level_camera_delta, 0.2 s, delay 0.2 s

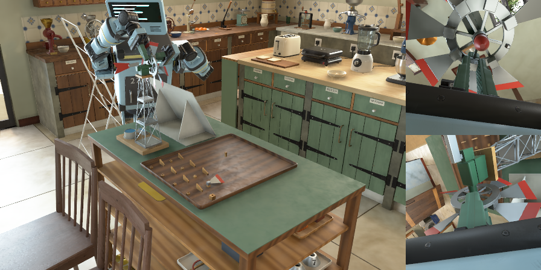R -261 382 1773, 40 76 -51, -47 65 60, 0. L -235 386 1790, -78 0 -63, 48 -65 -59, 12. Base. Camera 1692, 0 40 92, 100 1 0

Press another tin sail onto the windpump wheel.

R497500498501499499500 L503500503500500500488 B500500500
